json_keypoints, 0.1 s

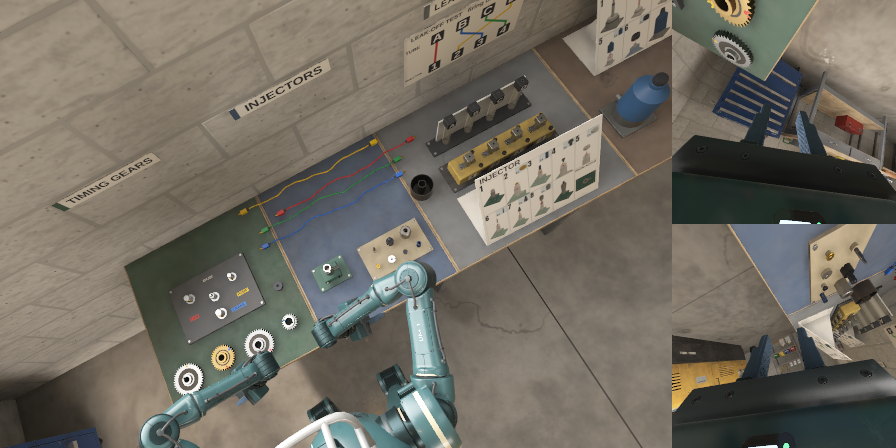R 348 -246 156, 1 -76 -65, 97 -16 19, 37. L 350 251 155, -4 75 -66, -96 -21 -19, 36. Base. Camera 190 -232 1535, 31 -3 -95, -51 -85 -14
{"right": {"points": [346.9, -154.2, 233.6, 320.1, -241.2, 150.4, 374.9, -250.1, 161.4]}, "left": {"points": [354.1, 161.3, 233.9, 322.8, 245.5, 149.5, 376.7, 257.4, 160.0]}, "base": [0.0, 0.0, 0.000]}

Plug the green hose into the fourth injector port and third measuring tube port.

{"right": {"points": [347.6, -154.9, 233.2, 320.7, -241.9, 150.0, 375.5, -250.8, 160.9]}, "left": {"points": [354.8, 160.7, 233.8, 323.4, 245.0, 149.5, 377.4, 256.8, 160.0]}, "base": [10.2, -18.9, -0.004]}
